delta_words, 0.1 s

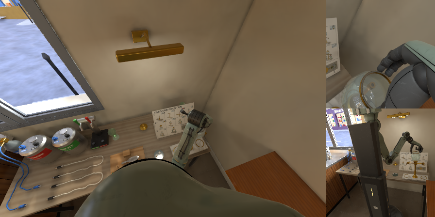R 244 646 383, 0 100 1, 80 -1 60, 85, tips 19 4 149, 31 108 150, 8 108 150, -13 51 70. Base. Head -18 50. Camera 1042, 0 77 64, 100 0 0

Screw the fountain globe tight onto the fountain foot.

R right 0 open 10t500495500i500505500m500505500r500498508 B500500500 E500500
